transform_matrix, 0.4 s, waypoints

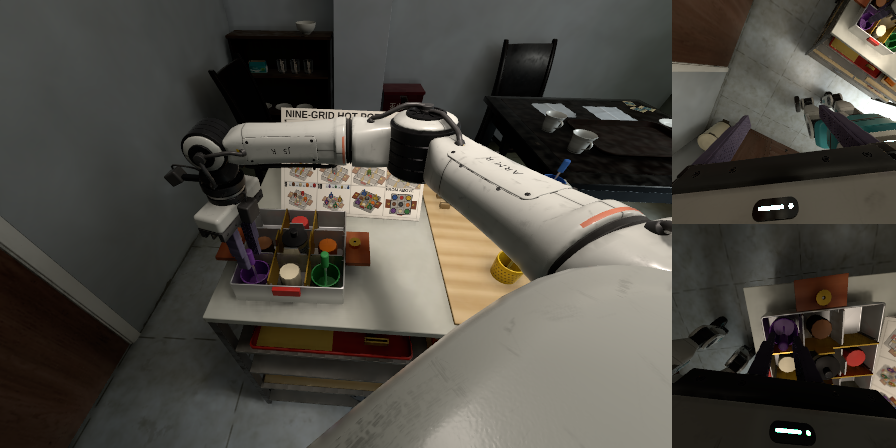R 540 -99 113, 0 0 -100, 61 -79 -1, 32. L 301 321 497, 0 0 -100, 0 -100 0, 128. Base. Head -34 45. Camera 137 -46 568, 59 -40 -70, -57 -82 0
right matrix: 0.790 0.613 -0.004 0.540 0.613 -0.790 0.004 -0.099 -0.001 -0.005 -1.000 0.113; gripper: 0.032
left matrix: 1.000 0.001 0.001 0.301 0.001 -1.000 0.000 0.321 0.001 0.000 -1.000 0.497; gripper: 0.128
base: 0.000 0.000 0.000
head: -0.602 0.781

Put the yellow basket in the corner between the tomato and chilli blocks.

right matrix: 0.790 0.613 -0.005 0.537 0.613 -0.790 0.006 -0.105 0.000 -0.007 -1.000 0.154
head: -0.600 0.780
